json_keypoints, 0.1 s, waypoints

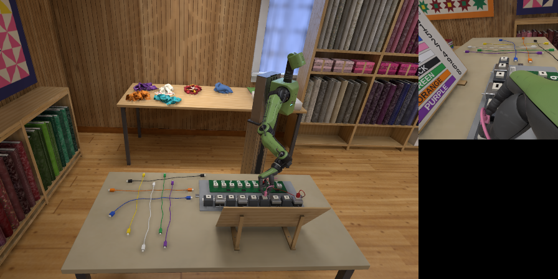R 403 -801 928, 38 -47 -80, -75 -66 3, 1, tips 15 35 124, 17 58 125, 6 45 62, -10 43 56. Base. Camera 840 -1827 1801, -56 68 -47, 75 66 6
{"arm": {"points": [357.3, -744.9, 1023.2, 410.7, -794.1, 927.1, 394.7, -808.3, 927.9], "thumb": [15.0, 35.3, 123.7], "index": [16.9, 58.5, 125.2], "middle": [6.5, 44.9, 62.4], "ring": [-10.0, 43.4, 55.9]}, "base": [0.0, 0.0, 0.000]}

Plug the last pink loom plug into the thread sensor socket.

{"arm": {"points": [358.4, -739.5, 1021.7, 410.8, -789.3, 925.3, 395.7, -802.4, 926.0], "thumb": [16.9, 50.5, 118.6], "index": [19.0, 42.2, 118.8], "ring": [-9.9, 42.1, 56.2]}, "base": [0.9, 0.0, 0.000]}
